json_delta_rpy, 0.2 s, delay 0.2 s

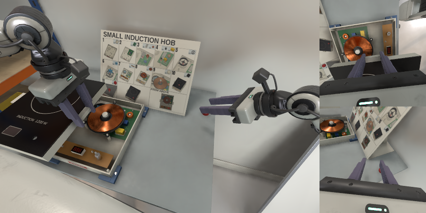R 537 -4 110, 31 70 -65, 91 -41 0, 50. L 316 355 139, 0 0 -100, -99 -11 0, 50. Base. Head 22 48. Camera 143 30 496, 62 25 -74, 37 -93 0

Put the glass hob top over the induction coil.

{"left": {"position": {"x": 15.7, "y": -42.3, "z": -1.5}, "rotation": {"roll": 0.5, "pitch": 0.3, "yaw": 0.0}, "grip": 0.31}}
